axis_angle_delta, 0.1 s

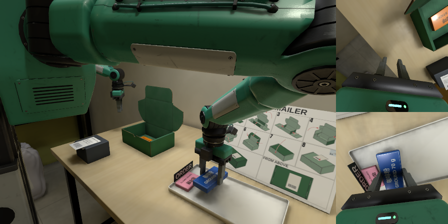R 443 -302 58, 0 0 -100, 14 -99 0, 58. L 406 398 146, 0 0 -100, -56 -83 0, 30. Base. Camera 16 -663 436, 55 79 -27, 82 -58 -1

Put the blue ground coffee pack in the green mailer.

right position: 0.0 1.8 4.0; rotation: 0.00 0.02 1.00 3.6; gripper: 5.4
left position: 0.0 0.0 0.0
base: 0.0 0.0 0.0
